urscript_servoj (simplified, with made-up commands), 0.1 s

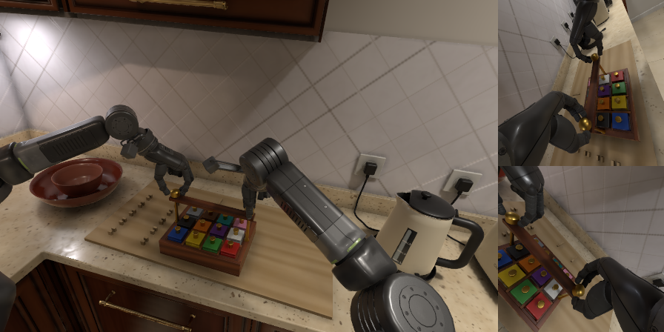R joints 101 34 -73 93 73 -85 43, 554 -116 171, -1 0 -100, 97 25 -1, 23, tips 14 28 124, 24 66 125, 6 66 125, -10 42 56, -22 42 51. L joints 105 34 -79 80 102 -72 -8, 557 99 171, 0 1 -100, -56 83 0, 25, tips 15 -27 124, 23 -68 126, 6 -66 125, -10 -43 56, -22 -42 51. Torso joints 275. Base. Camera 46 -227 588, 85 20 -49, 28 -96 8
right: servoj([1.7696, 0.6004, -1.2689, 1.6261, 1.2665, -1.4874, 0.7519])
right: rq_move(194)
right: set_thumb([0.014, 0.028, 0.124])
right: set_index([0.024, 0.066, 0.125])
right: set_middle([0.006, 0.066, 0.125])
right: set_ring([-0.010, 0.042, 0.056])
right: set_little([-0.022, 0.042, 0.051])
left: servoj([1.8277, 0.6011, -1.3820, 1.4025, 1.7748, -1.2566, -0.1456])
left: rq_move(190)
left: set_thumb([0.015, -0.027, 0.124])
left: set_index([0.023, -0.068, 0.126])
left: set_middle([0.006, -0.066, 0.125])
left: set_ring([-0.010, -0.043, 0.056])
left: set_little([-0.022, -0.042, 0.051])
set_torso([0.275])
set_base([0.000, 0.000, 0.0000])

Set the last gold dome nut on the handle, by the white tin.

right: servoj([1.6946, 0.6263, -1.1743, 1.5146, 1.4979, -1.3748, 0.1715])
right: set_thumb([0.015, 0.028, 0.123])
right: set_middle([0.005, 0.065, 0.124])
right: set_ring([-0.011, 0.042, 0.057])
right: set_little([-0.021, 0.041, 0.052])
left: servoj([1.9061, 0.6161, -1.4896, 1.5617, 1.5145, -1.2318, 0.4789])
left: rq_move(185)
left: set_middle([0.006, -0.067, 0.125])
left: set_ring([-0.010, -0.042, 0.060])
left: set_little([-0.022, -0.040, 0.054])
set_torso([0.277])
set_base([0.000, 0.000, -0.0002])
